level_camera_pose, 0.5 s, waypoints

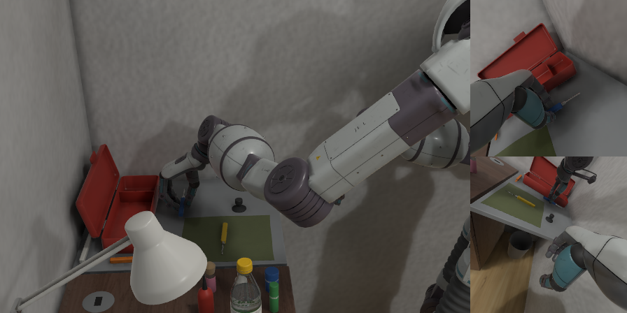R 217 1009 1628, 0 100 0, -97 0 26, 46, tips 21 25 153, 30 92 154, 6 91 154. L -190 1006 1629, -1 100 0, 100 1 -5, 9, tips 21 -41 153, 29 -70 154, 5 -70 154. Base. Camera 1043, -2 47 88, 100 4 0
R554752657500600500403500526046t500500500i500500500m500500500 L452752657499600500600501495009t500500500i500500500m500500500 B500500500

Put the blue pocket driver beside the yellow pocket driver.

L466743644484599500599516497000t501487496i500509497m500504498
